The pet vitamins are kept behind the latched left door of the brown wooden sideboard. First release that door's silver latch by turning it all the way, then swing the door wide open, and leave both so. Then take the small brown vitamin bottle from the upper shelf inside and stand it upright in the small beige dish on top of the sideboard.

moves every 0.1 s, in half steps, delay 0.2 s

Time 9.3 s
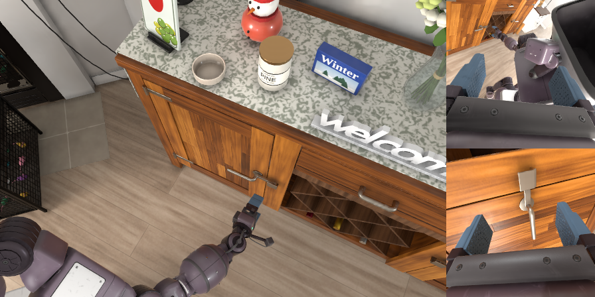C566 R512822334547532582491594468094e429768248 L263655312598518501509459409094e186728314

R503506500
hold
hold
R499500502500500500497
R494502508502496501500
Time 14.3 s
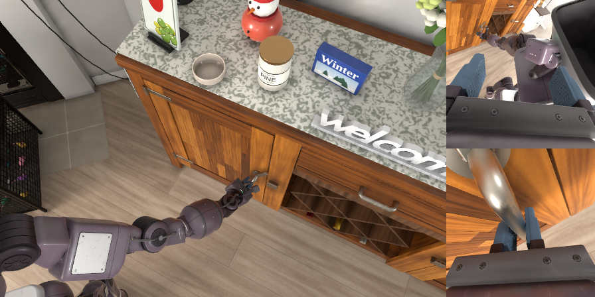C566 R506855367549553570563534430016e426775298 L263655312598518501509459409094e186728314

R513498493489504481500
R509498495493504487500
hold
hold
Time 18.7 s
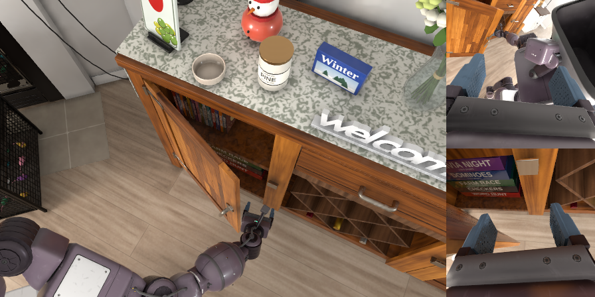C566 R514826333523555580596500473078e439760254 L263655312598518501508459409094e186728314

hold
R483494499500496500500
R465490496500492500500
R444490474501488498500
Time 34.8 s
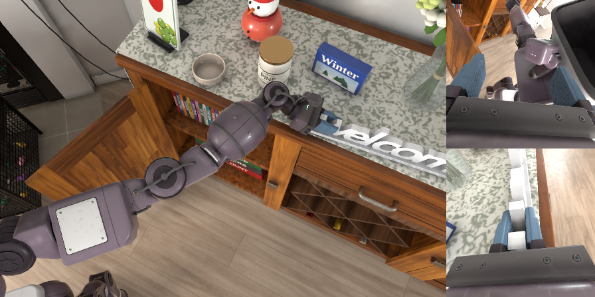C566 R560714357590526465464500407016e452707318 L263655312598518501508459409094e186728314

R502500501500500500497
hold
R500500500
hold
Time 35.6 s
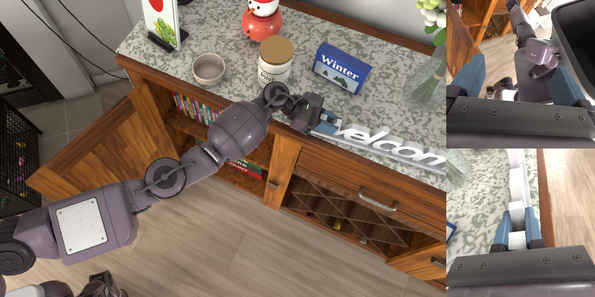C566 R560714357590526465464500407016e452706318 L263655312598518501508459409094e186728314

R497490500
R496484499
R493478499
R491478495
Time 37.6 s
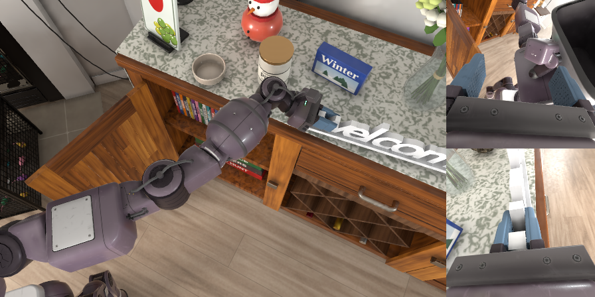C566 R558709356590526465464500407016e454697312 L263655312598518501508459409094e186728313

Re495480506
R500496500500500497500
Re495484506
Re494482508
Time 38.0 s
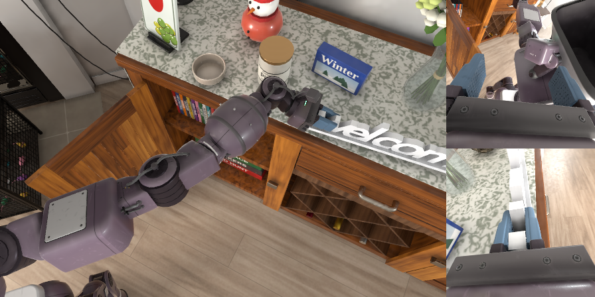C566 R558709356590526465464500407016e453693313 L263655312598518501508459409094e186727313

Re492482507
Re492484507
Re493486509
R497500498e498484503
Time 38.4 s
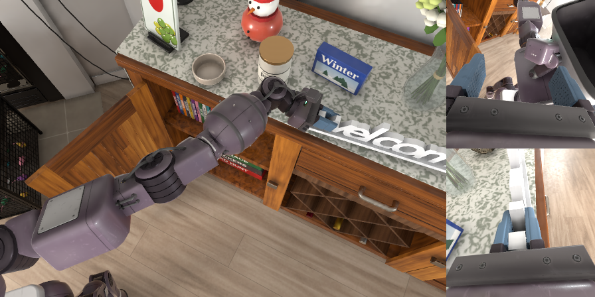C566 R558709356590526465464500407016e452690314 L263655312598518501508459409094e186728313

R492502491e503478480
R482500481e513468454
R472494468
R459490455
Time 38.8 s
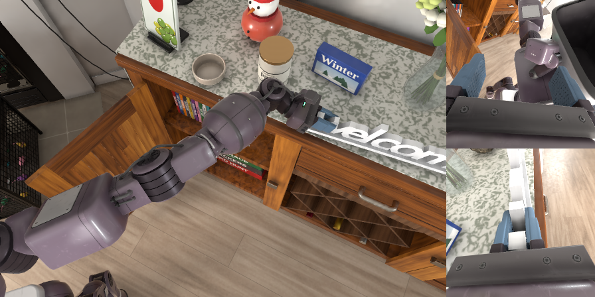C566 R557709355590526465464500407016e452686314 L263655312598518501508459409094e186728313

R449490442500498500500
R442490434
R435490428
R428494423500500497500
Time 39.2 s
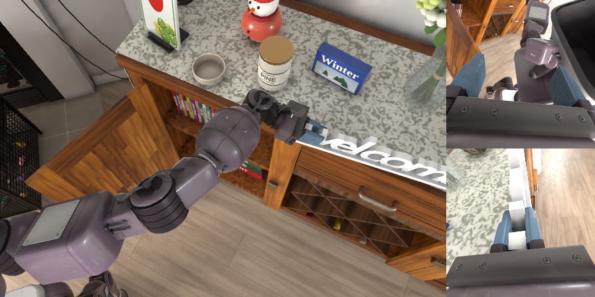C566 R547708345590526466465500406016e456676295 L263655312598518501508459409094e186727314

R429500419500496497500
R432508421500492500500e483464400
R438520423500488500500
R443532424500484500500
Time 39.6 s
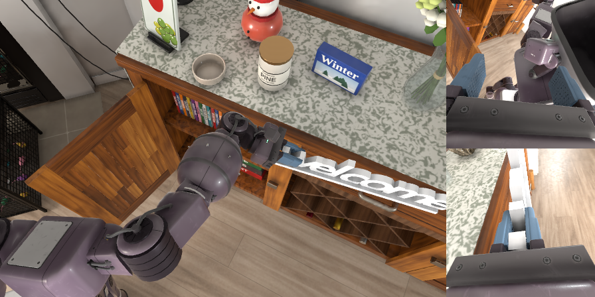C566 R532707329592525469468500405016e455668272 L263655312598518501508459409094e186728314

R447546425498480499500
R450556428498476499500
R452562429500472500500
R452564429500472500500
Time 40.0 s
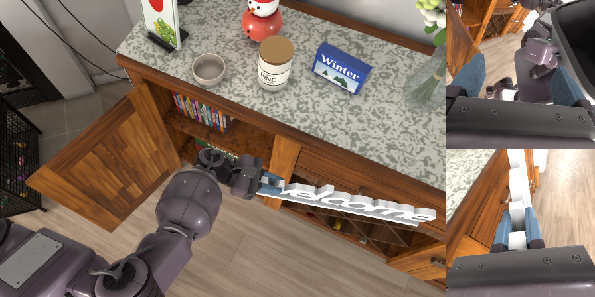C566 R519714313595525482481500402016e450663252 L263655312598518501508459409094e186728314

R452562429498472499500
R452562432498470499500
R454564433500470500500
R454564436500472500500
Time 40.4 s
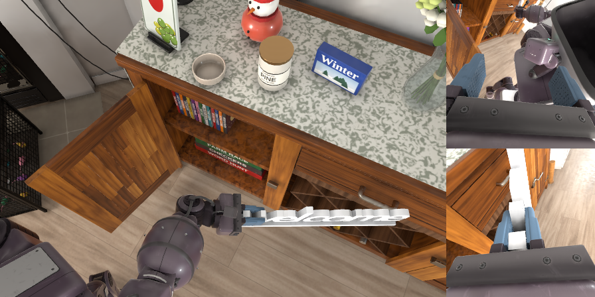C566 R509728298597525504504499400016e443665233 L263655312598518501508459409094e186728314

R455566444500470500500
R459568452500468497500
R462572457500468497500e447574422
R466574463500466497500
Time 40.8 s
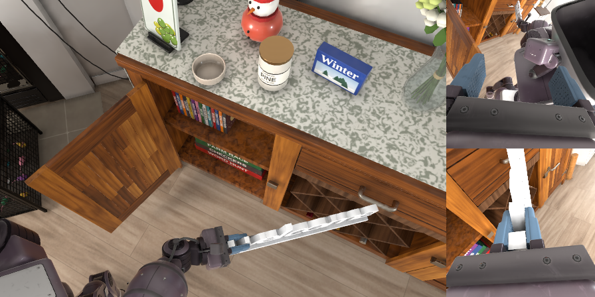C566 R499742285593525527528500404016e432673214 L263655312598518501508459409094e186728314

R466576468501466498500
R468574472502468497500
R472564478501472496500
R475552483500476497500
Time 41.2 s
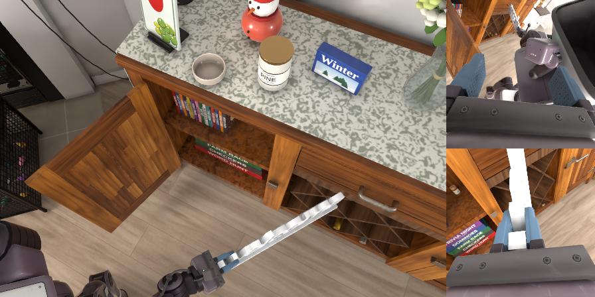C566 R491758278583524550552500414016e420690199 L263655312598518501508459409094e186728313

R477548487500478497500e451570479
R481550492501476496500e476548491
R481552498502476497500e514514508
R479554507501474498500
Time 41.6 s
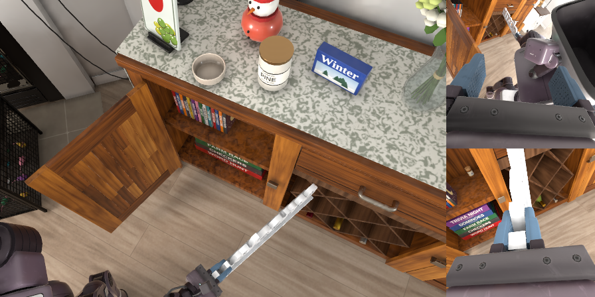C566 R486770275572523565567500426016e408707192 L263655312598518501508459409094e186728314

R476562517501470498500
R475566529502466497500
R478566541504468498500
R484558549504472498500
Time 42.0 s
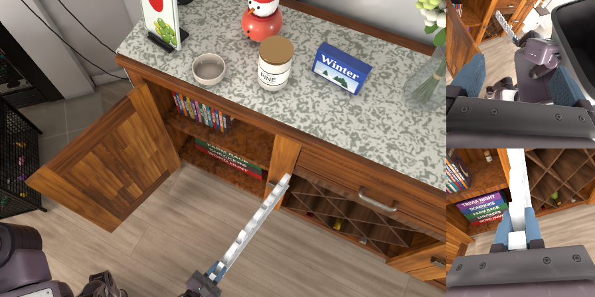C566 R481783277556522580582499442016e415709195 L263655312598518501508459409094e186728314

R493548558502480497500
R502540565501486498500
R509528573
R513520577503498500500
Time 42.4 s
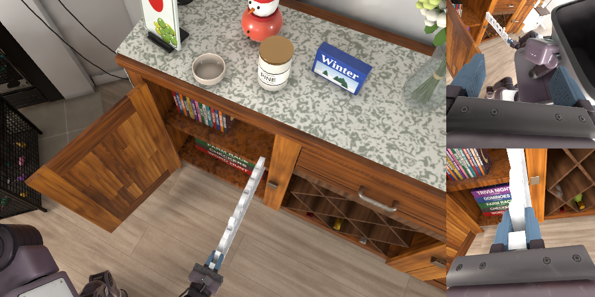C566 R478795288541520589591499459016e427715205 L263655312598518501508459409094e186728314

R516514576504500498500
R519510573504502498500e512548530
R516508561e506546525
R511504547e505536522
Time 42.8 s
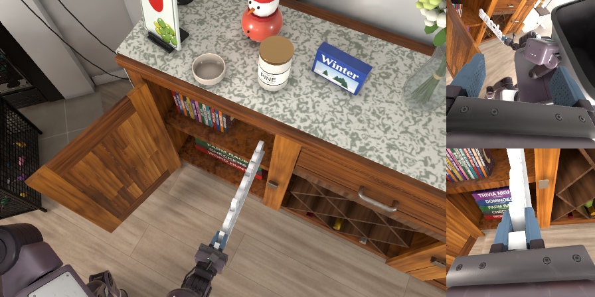C566 R481800304539519590592499461016e433725213 L263655312598518501508459409094e186728314

R508502532501502498500e506522518
R505502519e503514510
R502500507
R499498502503500500500
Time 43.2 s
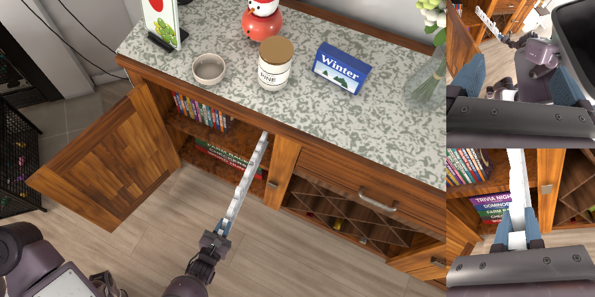C566 R484801314540519590591499459016e435732218 L263655312598518501508459409094e186728314

hold
R500500500503500500500
hold
R500500500503500500500
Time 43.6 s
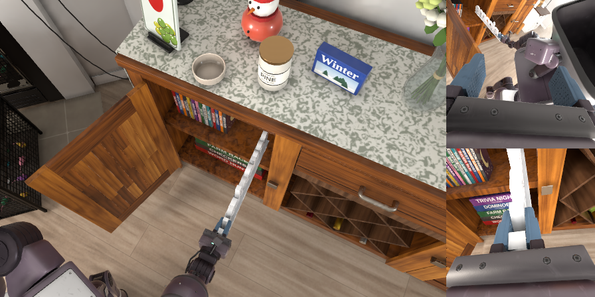C566 R484801314540518590591499459016e435733218 L263655312598518501508459409094e186728313

hold
hold
R502498507
R506498518
R513498536503502500500
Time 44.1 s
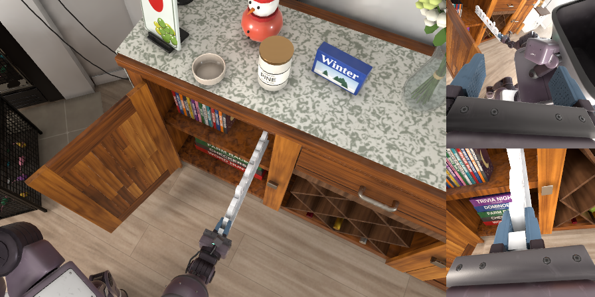C566 R484801314540518590591500459016e435733219 L263655312598518501508459409094e186728313

R519500550503504500500
R524500570
R530500582502504497500
R532500592504506498500
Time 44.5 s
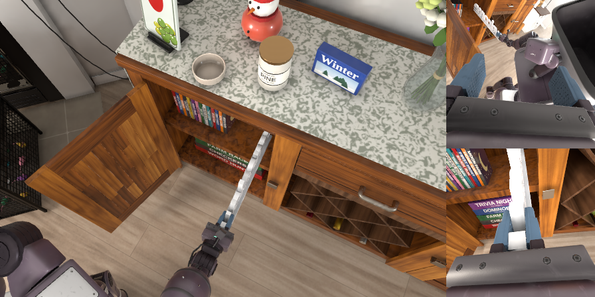C566 R487801321541517589591500458016e436737223 L263655312598518501508459409094e186728313

R532500594503506500500
R534500596503504500500
R535500591502504497500e507548575
R534502586502504497500
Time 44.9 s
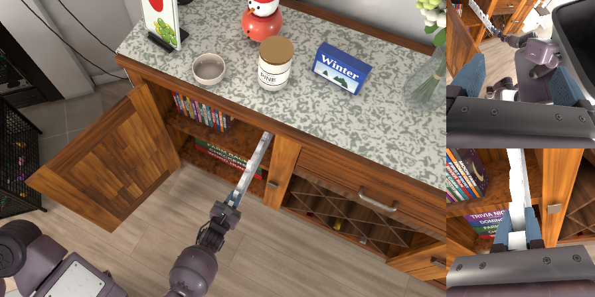C566 R494802340545516588589500455016e439747235 L263655312598518501508459409094e186728313

R532502582503504500500
R534500580503504500500
R532500576502504497500
R530502575
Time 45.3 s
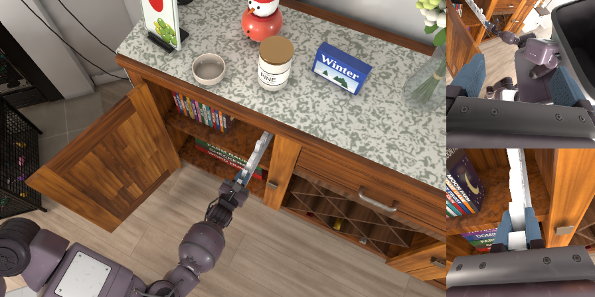C566 R501802359547515587588500452016e442755252 L263655312598518501509459409094e186727314

R529502569503502500500
R525500558503502500500
R518500545501502498500
R512500530501502498500
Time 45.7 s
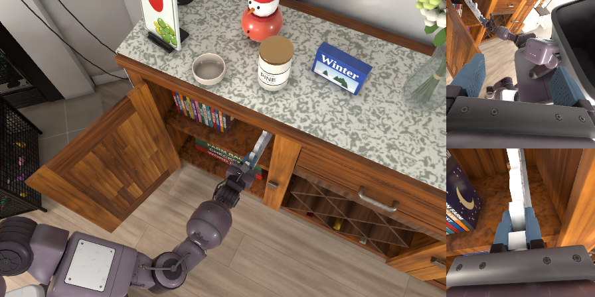C566 R508803375549514586587500450016e445756270 L263655312598518501509459409094e186727314

R508500519
R504498508
hold
hold
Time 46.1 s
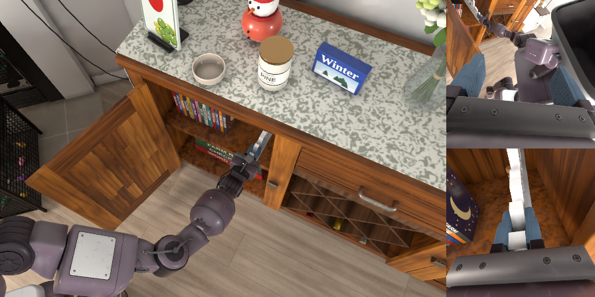C566 R511803383550514585586500449016e446756280 L263655312598518501509459409094e186728314

hold
R503506502500502500500
R505516507499504502500
R507526511495504503500
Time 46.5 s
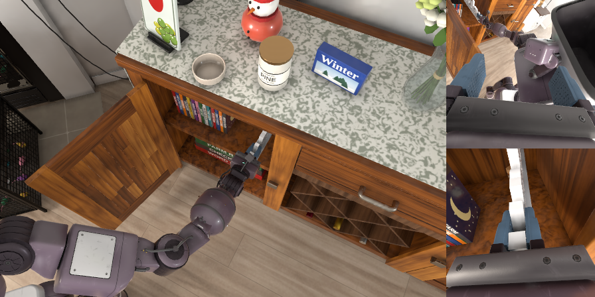C566 R512803383550514585586500449016e446756280 L263655312598518501508459409094e186728314

R510536513492504504500
R510540513493502502500
R507542513495502503500
R509540512495500503500
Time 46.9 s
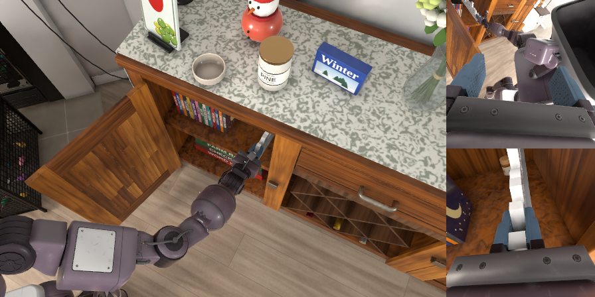C566 R514810385552520583585500447016e445757286 L263655312598518501508459409094e186728314

R507536511495500503500
R505526509496498502500
R503518505499494502500
R503506502500492500500
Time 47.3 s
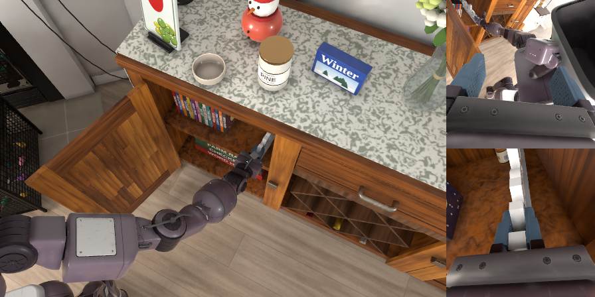C566 R515819388552525582585500447016e443757297 L263655312598518501509459409094e186727314

R501500498500492500500
R499498492500492500500
R496498486501490498500
R494498482501490498500
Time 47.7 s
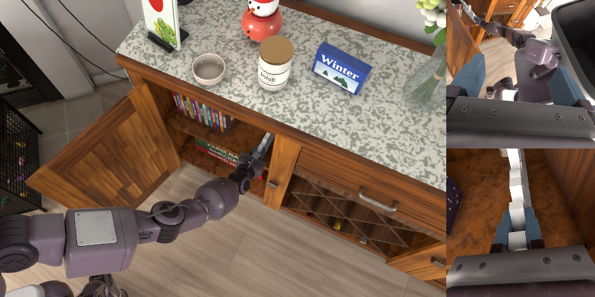C566 R516820388546527584588500452016e442755303 L263655312598518501508459409094e186727314

R495500478501490498500
R496500476503490500500
R496498476503490500500
R497498478500490500500
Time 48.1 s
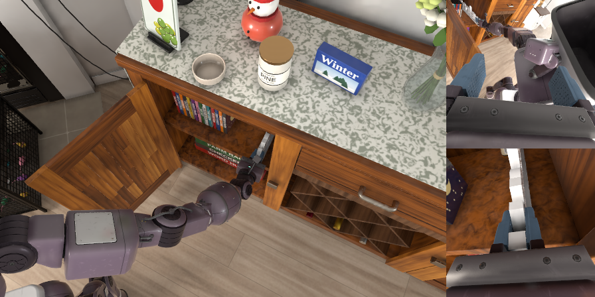C566 R515820384540527588591500459016e445753300 L263655312598518501508459409094e186728314

R500498477500490500500
R500498477501490498500
R501498476501490498500
R500498477501490498500
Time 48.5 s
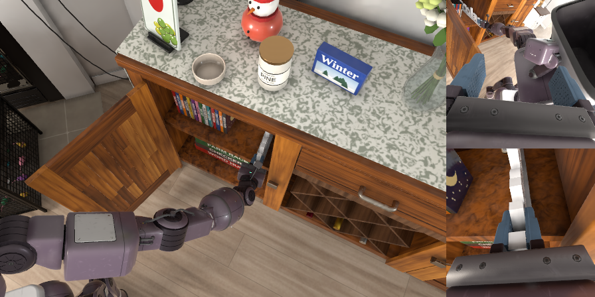C566 R514820379533527590594500466016e446751297 L263655312598518501508459409094e186727314

R499498479503490500500
R499500479503490500500
R502498481
R501496488503500500500
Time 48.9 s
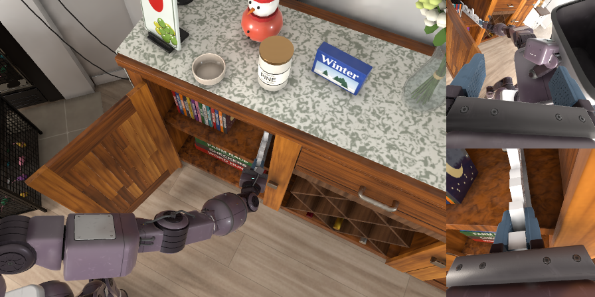C566 R514820374526527593596500473016e447751295 L263655312598518501508459409094e186728314

R501490493503504500500
R500478497507506498500
R500462500510506497500
R495448503512506497500e519470456
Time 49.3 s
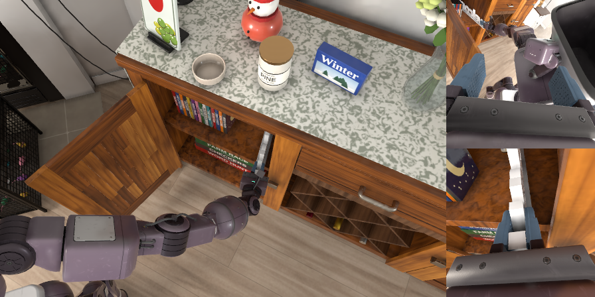C566 R514819371526526593596500473016e448749293 L263655312598518501508459409094e186728314

R490440510512504497500e518468455
R477448520511504496500e511480460
R462464531508506496500e503498467
R450482544506508499500e491520473
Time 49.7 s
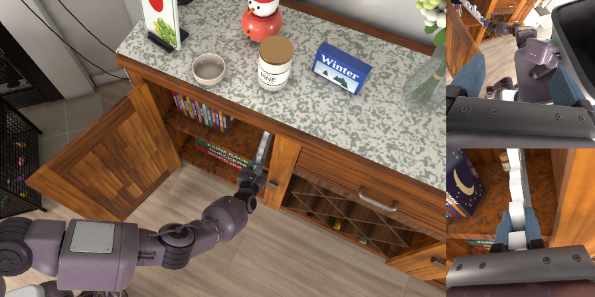C566 R512807374531517593595500468016e453742283 L263655312598518501508459409094e186727313

R439490554503508500500e481542480
R435494556503508500500e470560484
R437496554503508500500e457576489
R446498546501506498500e450578496
